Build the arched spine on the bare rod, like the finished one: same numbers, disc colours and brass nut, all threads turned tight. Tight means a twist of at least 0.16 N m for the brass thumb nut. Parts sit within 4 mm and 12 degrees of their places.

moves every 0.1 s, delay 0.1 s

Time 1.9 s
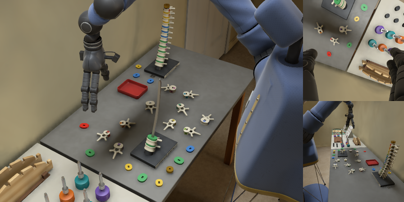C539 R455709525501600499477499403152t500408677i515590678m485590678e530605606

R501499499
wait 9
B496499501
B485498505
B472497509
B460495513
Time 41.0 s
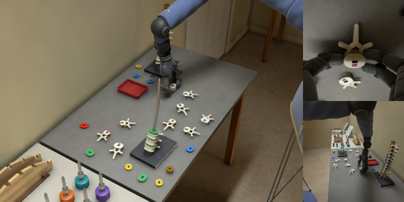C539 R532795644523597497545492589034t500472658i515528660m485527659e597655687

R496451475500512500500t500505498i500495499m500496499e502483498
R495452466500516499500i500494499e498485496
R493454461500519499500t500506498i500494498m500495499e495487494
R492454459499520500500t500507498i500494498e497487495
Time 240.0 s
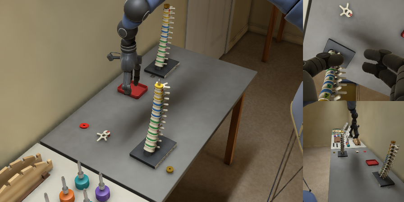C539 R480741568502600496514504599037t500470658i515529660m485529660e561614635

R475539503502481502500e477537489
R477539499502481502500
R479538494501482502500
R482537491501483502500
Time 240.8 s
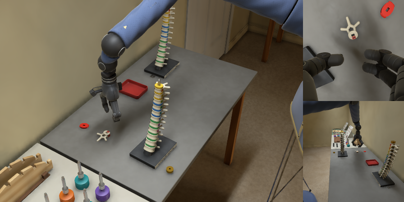C539 R460776567502600499460502592037t500470658i515529660m485529660e543637619

R489526489500489502500
R494517493501492501500
R497507496
R500501497500499501500
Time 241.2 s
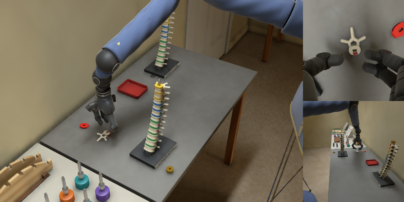C539 R455788563501600500444501583037t500470658i515529660m485529660e538645611

R501499499
hold
hold
hold
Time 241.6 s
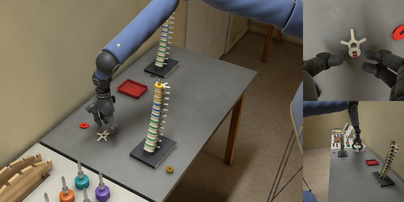C539 R454789562500600500443500582037t500470658i515529660m485529660e538645610

R501502499
R501507499
R501514500500501500500
R501518500
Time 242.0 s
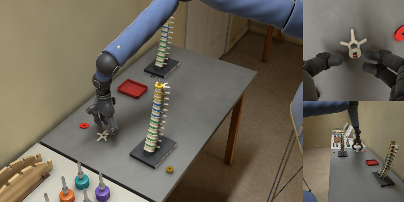C539 R454791562500600500443500582037t500470658i515529660m485529660e537646610

R500517499
R501514499
R501510500
R501505500
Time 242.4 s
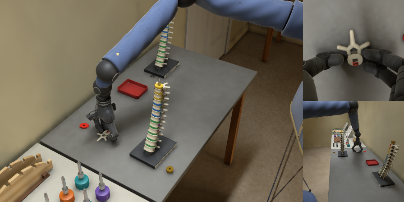C539 R454799562501600500444500583037t500470658i515529660m485529660e536652609

hold
R501499499
Rt500506500i500496500m500496500
Rt500512500i500489500m500488500
Ri500489500
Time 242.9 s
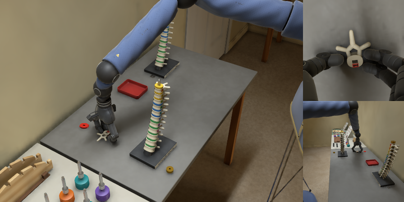C539 R454800562500600500444500583036t500470658i515529660m485529660e536653609

Rt500501500i500500499m500500499
Rt500501498i500500498m500501498
Rt500504496i500498497m500499497
hold
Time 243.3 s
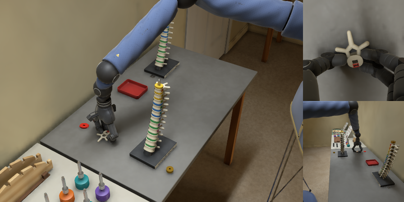C539 R454800562500600500444500583024t500477658i515524659m485523660e536653609

Rt500505498i500495499m500495499
hold
Ri500495499
Rt500505499i500494498
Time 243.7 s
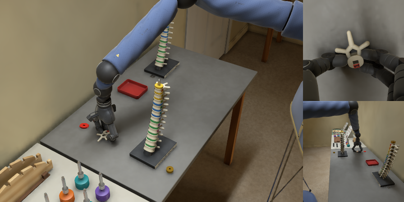C539 R454800562500600500444500583021t500479657i515523659m485522659e536653609

Rm500495498
hold
hold
R501498500t500504499i500495499
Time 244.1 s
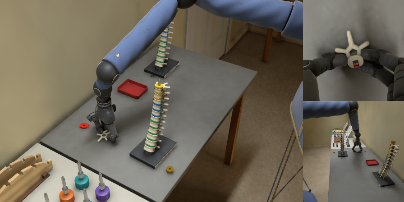C539 R454800562500600500444500583021t500479657i515523659m485522659e536653609

Rt500503499i500496499m500497499
hold
hold
R501490499
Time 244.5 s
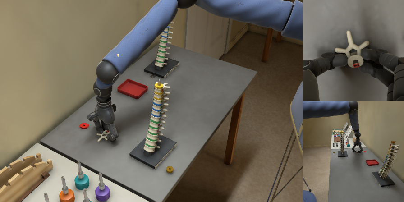C539 R454800563500600500444500583021t500478658i515523660m485522659e536653609

R501480499500502501500
R504466498500507501500
R508455496500514500500
R512451494500525500500m500496498
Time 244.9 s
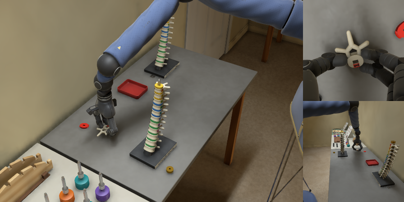C539 R455790562499600500451500587021t500478658i515523660m485522659e538648612

R516454493500533500500t500504499i500495498
R517457492499536500500t500505498i500494497m500495497e509485514
R517459492500537500500e508488512
R517459491500537500500m500495498e507491511
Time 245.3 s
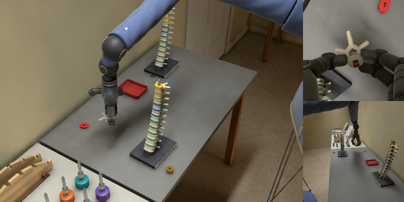C539 R462770560498600500498500600021t500478658i515523660m485521659e543638620

R518460491500537500500e507491510
R518460492500537500500e507490508
R518460492500537500500e506487504
R518460491500537500500e507475496
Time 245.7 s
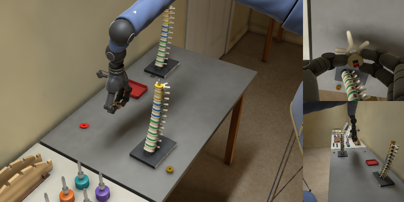C539 R469753556497600501552501585021t500479658i515523660m485521659e547633625

R518460491501537500500e509466491
R518460491501537499500e509469491
R517460491500537499500e510469490
R517461491500537500500e512469491
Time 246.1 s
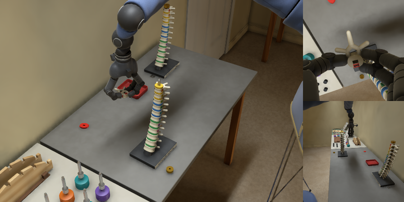C539 R477735553498600503590500544021t500479658i515523660m485521659e552619624

R518461491500537500500e513467489
R519462492501537499500e512472491
R519463491501536499500e513471489
R520466490500536499500e514471489
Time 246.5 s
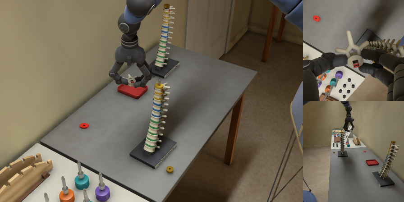C539 R484719549500600504599500489021t500479658i515523660m485521659e559604621

R522468489500537499500e515473491
R526475488500537499500e511485498
R527482488500535499500e511486498
R523491490500526499500e508489498
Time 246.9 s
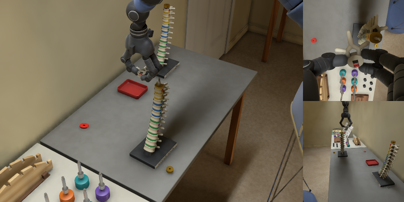C539 R494707545503600504578500438021t500479658i515523660m485521659e566593618

R517496492500517499500
R510500495500510499500
R506500497500505499500
Rt500504499i500495498
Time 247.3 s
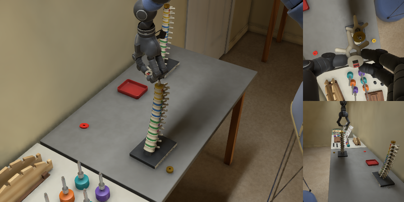C539 R500706542505600503561499421021t500479658i515523660m485521659e568590619

Rt500503500i500496498m500496498
hold
hold
R507500502499500501500
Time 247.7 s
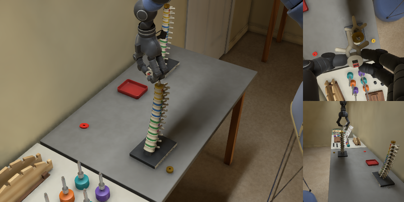C539 R501706542506600503561499420022t500478659i515523660m485521659e568590619

R514501506499500502500
R518502509499500502500
R518503508498499502500
R513504505
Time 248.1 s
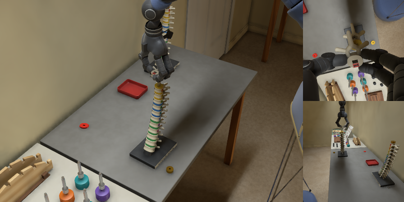C539 R506707545503600502561499421022t500478659i515523660m485521659e571591625

R508504502
R504505500
R502505499
R501505499e498502500
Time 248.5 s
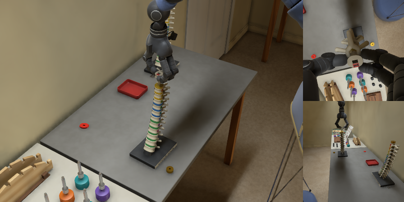C539 R509710546502600500561499421022t500478659i515523660m485521659e573592630

R501506499
R501507498
R501508499
R501510499499500501500
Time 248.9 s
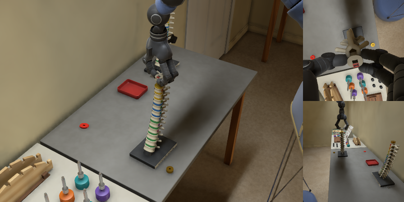C539 R509713546502600501561499421022t500478659i515523660m485521659e572593630

R501511499498500502500
R501509499
R501505499t500503499i500497499m500497499
R501502498t500501500i500499500m500499500
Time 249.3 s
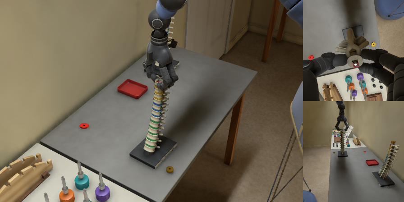C539 R509718546501600499561499421022t500478659i515523660m485521659e570597632

Rt500499500i500501500m500501500
Rt500498500i500502500m500502500
Rt500496500i500504500m500504500
hold
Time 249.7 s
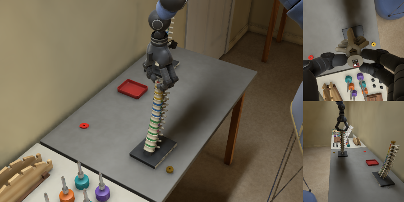C539 R509718546501600499561499421025t500476659i515524660m485523660e570597632

Rt500497500i500502500m500502500
Ri500499500
Ri500499500m500501500
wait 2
R501490499t500499500i500501500
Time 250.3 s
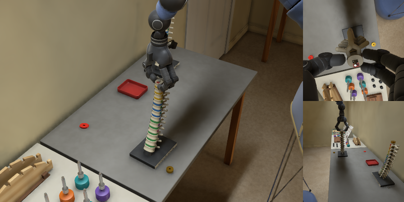C539 R509718546501600499561499421030t500473659i515526660m485526660e570597632

R501481498
R501474494500496500500e507487495
R500476487500489500500t500498500i500502500m500503500e505485488
R498500473500478500500t500498500i500502500e490495477
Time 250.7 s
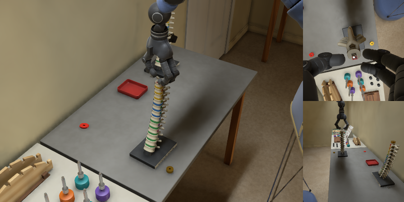C539 R509710545501600498565498424032t500472659i515527660m485526660e572594631

R496528461501468500500
R495541456501463500500
R496542456500463501500e472515461
R499542459500463501500e474515462
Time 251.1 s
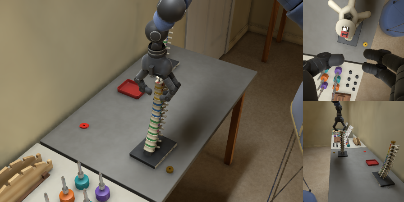C539 R507722528502600500593498464036t500470659i515528660m485529660e564594617

R501542462500463501500e476516463
R503544466499463501500e478518466
R504545472499463501500e480519469
R507546479500463501500e482519474
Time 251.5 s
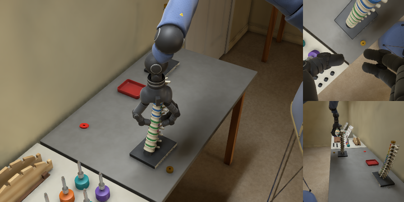C539 R507742513501600500598499519036t500470659i515528660m485529660e553600599

R510546485500465501500e484520478
R513545491499467501500e487520484
R515542496499469500500e488519488
R516541502500471500500e486527499
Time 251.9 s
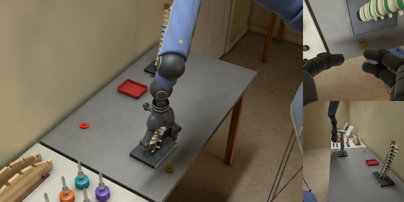C539 R511762507501600500575499566036t500470659i515528660m485529660e546608588

R516541504500472501500e484535507
R516541505499473501500
R516538505500474500500e488530503
R513530503500479500500e489533508
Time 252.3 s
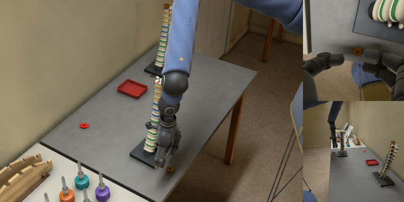C539 R518781509500600500540500592036t500470659i515528660m485529660e540620588

R509520502500486501500e492524507
R505509501500493501500
hold
hold
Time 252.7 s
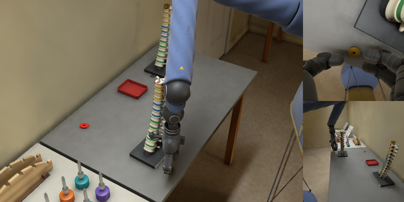C539 R521789510500600500522500597036t500470659i515528660m485529660e537629590

hold
R501507499500501500500
R501516498
R501521498e492529504
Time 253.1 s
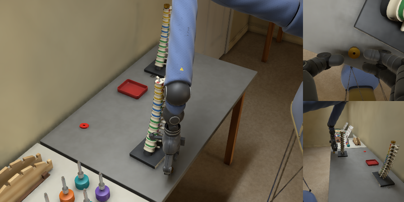C539 R521791510500600500523500597036t500470659i515528660m485529660e537630590

R501522499500501500500e492536511
R501516500e495526508
R501507499e497513503
hold
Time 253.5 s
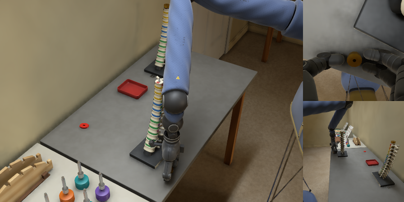C539 R521799510500600500524500597036t500470659i515528660m485529660e534641592

hold
hold
Rt500510500i500491500m500492500
Rt500511500i500488500m500488500
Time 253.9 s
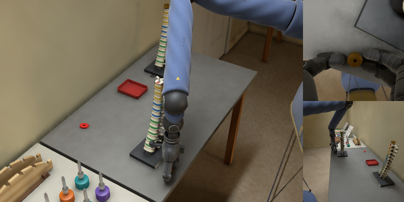C539 R521799509500600500524500597036t500470659i515528660m485529660e534642592

Rt500505500
Rt500496500i500499500m500495500
Rt500498498i500499498m500501499
Rt500503497i500498498m500500499
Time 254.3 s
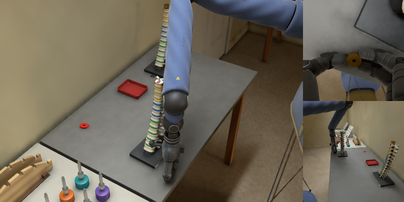C539 R521799509500600500524500597023t500475659i515520661m485519660e534642592

Rt500506497i500496498m500499499
Ri500497499m500497499
Rt500502500
Rt500502500i500496499m500497499
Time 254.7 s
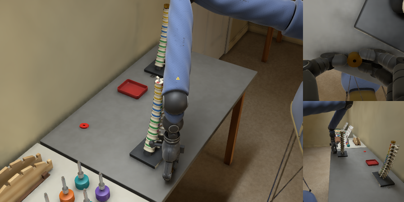C539 R521800509500600500524500597020t500477657i515520660m485520660e534642592

Rt500503500m500497499
Rt500504499i500495499m500497499
Rm500497499
R501495499t500505498m500496499
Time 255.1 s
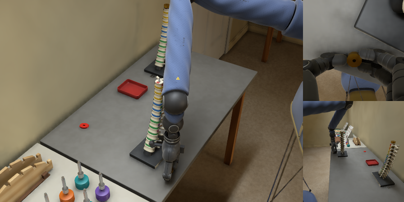C539 R521799509500600500524500597020t500477658i515519660m485519659e534642592

R501487499i500495498
R501474500500499500500
R501459501500497500500
R500449502500493500500t500506498i500494498m500496498e514462508
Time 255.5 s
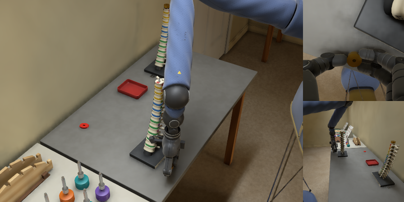C539 R521792510500600500523501597020t500477659i515519660m485519660e535638593

R499443504501489500500e517456508
R499440505501487499500i500494497e520455510
R500438505501486499500e522455512
R499438506501485499500e524457512
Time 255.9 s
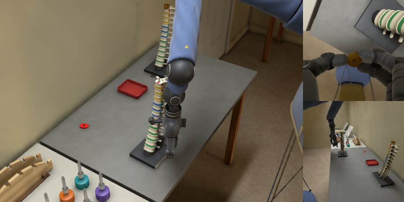C539 R521766512499600500506500600019t500477659i515519660m485518660e543619598

R499438506501484499500e526457511
R500438506501484499500e527459511
R499438507501485500500e528462511
R498440508501485500500e529464511
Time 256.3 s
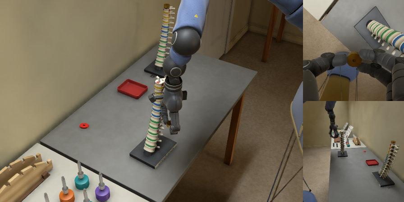C539 R520739515500600500482500598019t500477659i515519660m485518660e555599603

R498443510501485499500e530467510
R497447515501486499500e529471512
R496452521501486499500e529474515
R494462528501487499500e526480518
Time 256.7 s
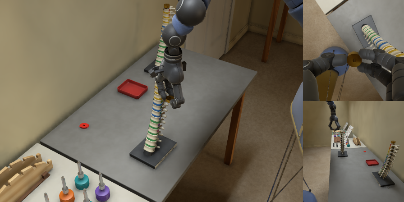C539 R519715522499600500460499592019t500477659i515519660m485518660e569583608

R492474534501490499500e521488521
R491485538501492500500e517495523
R491494540501493500500e514499524
R493498534500495500500e510501520
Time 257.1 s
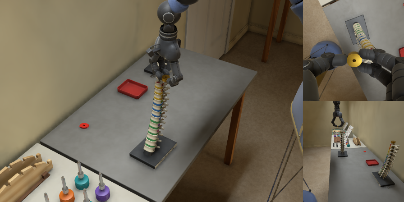C539 R515705538500600501447499585019t500477659i515519660m485518660e580577617

R495499523
R498499513501499500500
R499498505
R500498501
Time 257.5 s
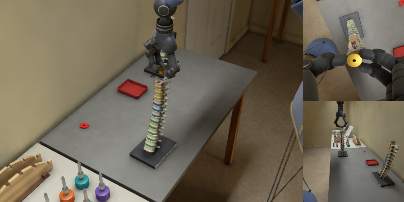C539 R513705548500600500444500583019t500477659i515519660m485518660e583577624

R501499500
hold
hold
hold
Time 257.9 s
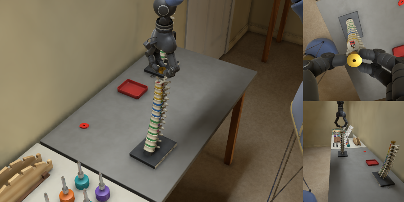C539 R513705548500600501444499583019t500477659i515519660m485518660e584577624

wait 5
R499499496
R497501494499501500500
R496503494
R495504495
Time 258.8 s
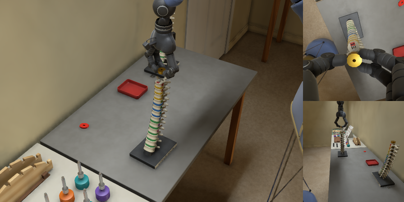C539 R512706547500600500444500583019t500477659i515519660m485518660e583577624

R496504495500501500500
R499504496
R501503497500500501500
R501503498
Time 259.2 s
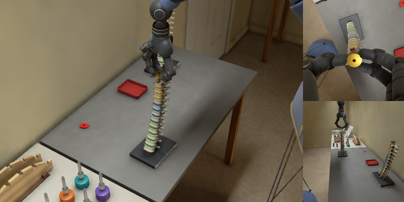C539 R510708546500600500445500584019t500477659i515519660m485518660e580579622

R501503499
R501504499
R501503499
R501503499
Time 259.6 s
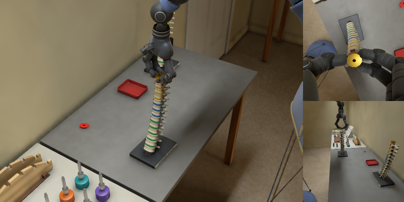C539 R510710545500600500445500584019t500477659i515519660m485518660e579580623

R501502499
R501502499
R501501498
R501500499
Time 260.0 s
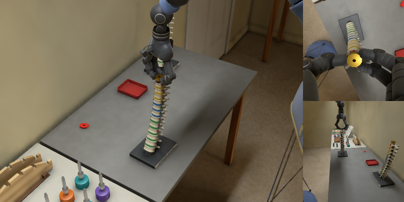C539 R510712545500600500445500584019t500477659i515519660m485518660e578581623

R501500499
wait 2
R501500499500520500500
R500500499500541500500e493512507
R500500499499548500500
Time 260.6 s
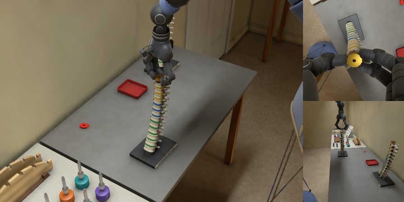C539 R510712545500600500456500590019t500477659i515519660m485518659e578582624

R501499499499548500500
R501499499500548500500e493512507
R501499499500548500500
R501499499500548500500
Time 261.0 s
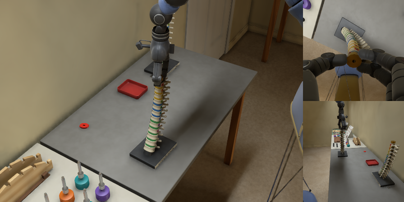C539 R510712545500600499527501596018t500477659i515517659m485518659e575587627

R501499499500547500500e493512506
R501499499500548500500
R501499499500548501500
R501499499500547501500e495511506
